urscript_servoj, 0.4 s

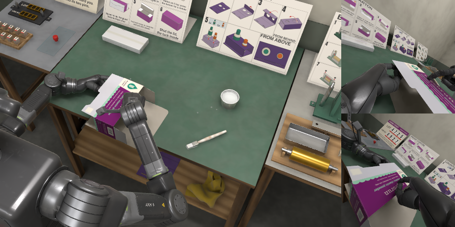R joints 32 26 -39 112 29 -71 26, 478 -61 885, 10 17 -98, 89 42 16, 0, tips 32 78 95, 29 110 121, 5 40 64, -10 38 59, -22 37 54. L joints 26 10 -7 66 88 -57 -12, 553 68 839, -10 -93 -36, -98 16 -12, 0, tips 33 -78 94, 29 -111 121, 5 -40 64, -10 -38 59, -22 -37 54. Torso joints 311. Base. Camera -194 -522 1976, 54 24 -81, 41 -91 1
servoj([0.5548, 0.4574, -0.6825, 1.9635, 0.5076, -1.2367, 0.4478]) # right
rq_move(255) # right
set_thumb([0.032, 0.078, 0.095]) # right
set_index([0.029, 0.110, 0.121]) # right
set_middle([0.005, 0.040, 0.064]) # right
set_ring([-0.010, 0.038, 0.059]) # right
set_little([-0.022, 0.037, 0.054]) # right
servoj([0.4587, 0.1741, -0.1242, 1.1458, 1.5305, -0.9984, -0.2008]) # left
rq_move(255) # left
set_thumb([0.033, -0.078, 0.094]) # left
set_index([0.029, -0.111, 0.121]) # left
set_middle([0.005, -0.040, 0.064]) # left
set_ring([-0.010, -0.038, 0.059]) # left
set_little([-0.022, -0.037, 0.054]) # left
set_torso([0.311])
set_base([0.000, 0.000, 0.0000])

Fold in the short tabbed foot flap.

servoj([0.5590, 0.4556, -0.6869, 1.9537, 0.5094, -1.2516, 0.4478]) # right
set_thumb([0.033, 0.078, 0.095]) # right
set_index([0.026, 0.103, 0.123]) # right
servoj([0.3712, 0.2052, -0.2551, 1.3068, 1.5120, -0.7770, -0.0726]) # left
set_thumb([0.033, -0.079, 0.094]) # left
set_index([0.028, -0.110, 0.121]) # left
set_middle([0.005, -0.041, 0.065]) # left
set_base([0.000, 0.000, -0.0001])
